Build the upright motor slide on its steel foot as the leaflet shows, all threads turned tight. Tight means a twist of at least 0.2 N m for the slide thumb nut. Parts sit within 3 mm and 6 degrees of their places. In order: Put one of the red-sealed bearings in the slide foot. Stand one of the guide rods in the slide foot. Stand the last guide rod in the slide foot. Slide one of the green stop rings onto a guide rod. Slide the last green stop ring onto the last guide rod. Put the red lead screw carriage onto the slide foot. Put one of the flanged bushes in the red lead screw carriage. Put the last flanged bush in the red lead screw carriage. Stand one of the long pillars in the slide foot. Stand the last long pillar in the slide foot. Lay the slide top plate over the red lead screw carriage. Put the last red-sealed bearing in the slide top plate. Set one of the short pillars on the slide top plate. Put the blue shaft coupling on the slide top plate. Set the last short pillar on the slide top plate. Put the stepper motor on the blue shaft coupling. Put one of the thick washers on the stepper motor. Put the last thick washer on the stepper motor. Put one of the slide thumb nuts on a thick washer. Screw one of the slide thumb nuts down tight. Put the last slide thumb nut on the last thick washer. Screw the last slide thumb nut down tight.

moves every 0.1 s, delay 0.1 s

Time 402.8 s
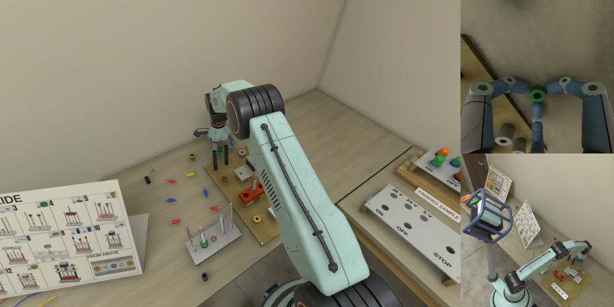C549 R486678410500600500532500595034t500475632i521512632m479512633e511573338

Rm499500500
hold
Rt500505500i496498500m504497500
hold
hold
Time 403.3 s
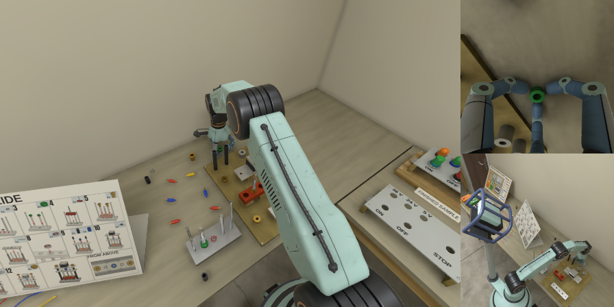C549 R486678410500600500532500595029t500478632i520512632m480511632e511573339

Rt500503500i496498500m504498500
Rt500503500m504498500
Ri496498500m504498500
Rt500499500i500499500m501500500
